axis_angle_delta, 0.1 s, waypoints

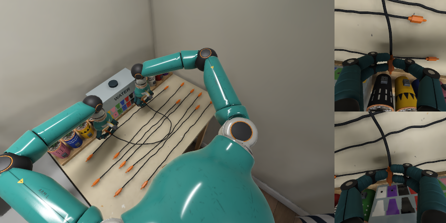R 574 -150 76, 3 0 -100, -7 100 -1, 5, tips 0 -13 130, 12 8 131, -12 10 131. L 522 98 75, 2 2 -100, -33 94 1, 6, tips 0 13 130, 12 -9 131, -12 -10 131. Base. Camera 28 99 786, 47 -35 -81, -62 -79 -2

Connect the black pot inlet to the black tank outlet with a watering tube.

right position: 0.9 1.4 -0.6; rotation: 0.01 -0.03 1.00 3.9; gripper: 0.0; thumb: 0.0 1.5 -1.1; index: 0.0 -1.2 -0.8; middle: 0.0 -1.4 -0.9
left position: 1.1 0.1 -0.6; rotation: -0.06 -0.03 -1.00 4.0; gripper: 0.0; thumb: 0.0 -1.3 -0.9; index: 0.0 1.1 -0.6; middle: 0.0 1.3 -0.8
base: -0.1 0.0 0.0
